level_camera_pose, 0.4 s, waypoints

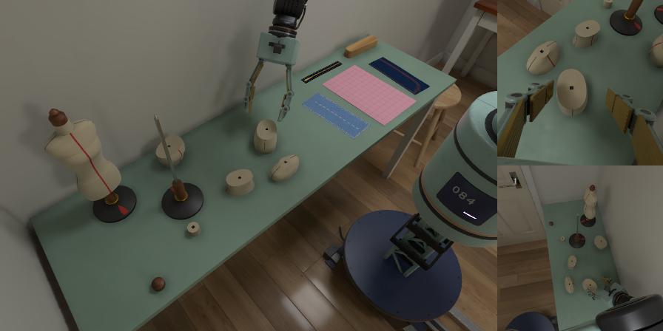R 55 734 792, -20 82 -53, -94 -1 34, 103. Camera 858, 0 80 61, 100 0 0
R514684448480582447406499534103

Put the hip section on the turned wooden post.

R518689451484583446404500528103
